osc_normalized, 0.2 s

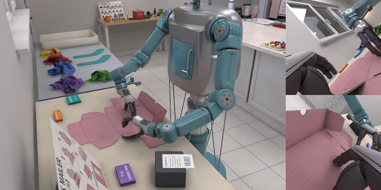R 439 -29 16, 1 1 -100, 0 100 1, 96, tips 15 -10 124, 21 104 125, 4 105 125. L 519 166 43, 36 -60 -71, -37 61 -70, 53, tips 14 -12 125, 21 -80 125, 4 -80 125. Base. Camera 890 1107 718, -38 -81 -44, -90 44 -3

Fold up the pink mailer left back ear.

[-0.002, -0.001, -0.001, 0.000, 0.000, 0.000, -1.00, 0.000, 0.000, 0.000, 0.000, 0.000, 0.000, 0.005, -0.006, 0.000, 0.002, -0.130, 0.135, 0.000, 0.000, 0.000, -0.12, 0.000, 0.000, 0.000, 0.000, 0.000, 0.000, 0.000, 0.000, 0.000, 0.000, 0.000, 0.000]
